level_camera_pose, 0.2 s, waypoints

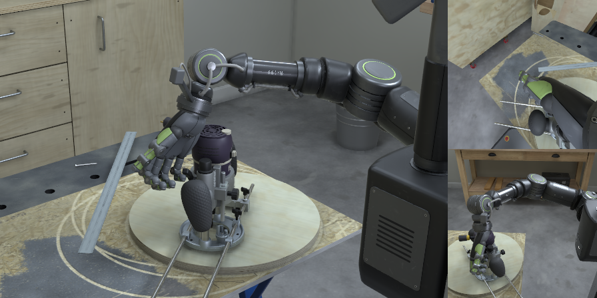R -83 597 1153, 18 67 -72, -74 57 35, 0, tips 62 87 74, 25 81 94, 5 85 99, -15 80 95, -35 70 83. Camera 1612, 0 42 91, 100 -1 0
R479649538518567428426557535000t500500500i500500500m500500500r500500500l500500500

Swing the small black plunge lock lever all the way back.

R478650539518567428426557535000l501499499
